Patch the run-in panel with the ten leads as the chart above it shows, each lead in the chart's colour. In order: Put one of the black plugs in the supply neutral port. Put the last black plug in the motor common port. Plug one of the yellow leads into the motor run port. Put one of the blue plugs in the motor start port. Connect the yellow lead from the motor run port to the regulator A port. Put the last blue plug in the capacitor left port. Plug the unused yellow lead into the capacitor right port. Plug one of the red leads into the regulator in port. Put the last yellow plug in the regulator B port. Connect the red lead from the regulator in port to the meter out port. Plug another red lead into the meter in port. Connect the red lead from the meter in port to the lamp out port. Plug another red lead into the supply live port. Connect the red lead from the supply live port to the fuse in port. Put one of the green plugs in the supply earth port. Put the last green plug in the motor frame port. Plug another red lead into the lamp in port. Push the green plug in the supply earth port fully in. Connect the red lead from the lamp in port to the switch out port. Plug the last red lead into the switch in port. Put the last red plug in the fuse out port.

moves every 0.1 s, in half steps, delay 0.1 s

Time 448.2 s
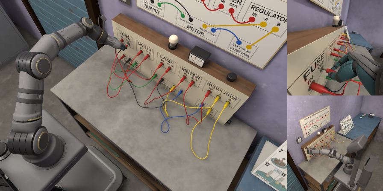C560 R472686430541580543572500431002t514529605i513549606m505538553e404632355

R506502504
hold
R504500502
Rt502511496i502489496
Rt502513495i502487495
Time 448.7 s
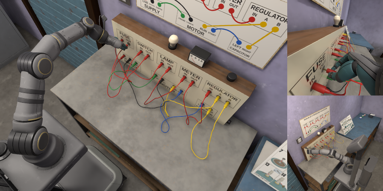C560 R473687431541580543572500431002t513529604i513549606m505538553e404633356

Rt502515494i503485494
Rt502517494i503483493
Rt503518493i504481492
Rt503521491i504478490
R506500502
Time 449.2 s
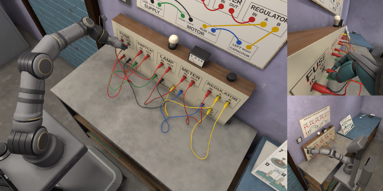C560 R473687431541580543572500431001t513530604i513549606m505538553e404633356

R508502502
R510502504
hold
R506502508
R504502508
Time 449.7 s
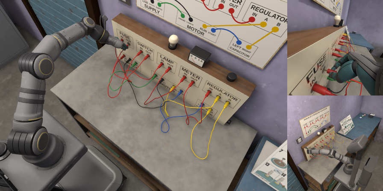C560 R473687431541580543572500431000t511530604i513549606m505538553e405633356

R504500510
hold
R506498508t506520492
R506500504
hold
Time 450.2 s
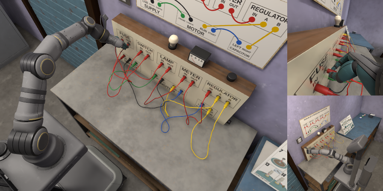C560 R474687432541580543572500431000t512530604i513549606m505538553e405635357

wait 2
Rt503511497i502488496
R502502502t500501500i500499500
R500502496502498500500t500499500i500501500
R493502488502494498500t501499500i500501500
R489502480504492498500t501498499i500502499
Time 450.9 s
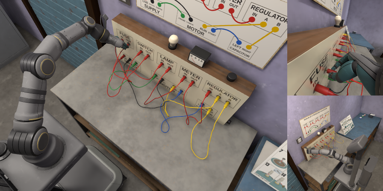C560 R474687432541580543572500431003t512529604i513550606m505538553e406634357

R483502475504490496500t500498499i499503499
R487502479t500495499i500505499m500499503
Rt500496500m500498504
Rt500498501i500502500m500499506
Rm500500504
